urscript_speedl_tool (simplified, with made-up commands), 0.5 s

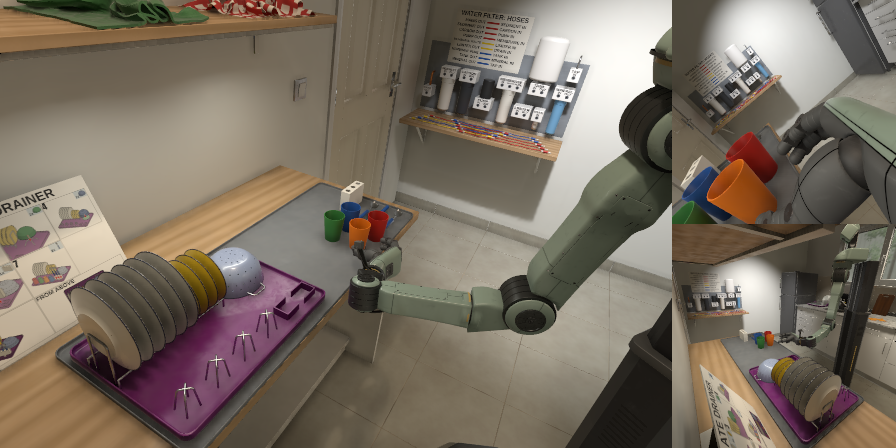R 157 662 978, -33 28 90, 94 0 34, 70, tips 19 12 149, 30 101 150, 8 100 150, -13 49 80. Base. Camera 726, 5 52 85, 100 -9 0

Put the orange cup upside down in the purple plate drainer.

speedl(in_tool([-0.006, 0.002, 0.088, 0.00, 0.00, 0.00]), a=5)
rq_move(100)
set_thumb([0.000, 0.000, 0.000])
set_index([0.000, 0.000, 0.000])
set_middle([0.000, 0.000, 0.000])
set_ring([0.000, 0.000, 0.000])
set_base([0.000, 0.000, 0.000])
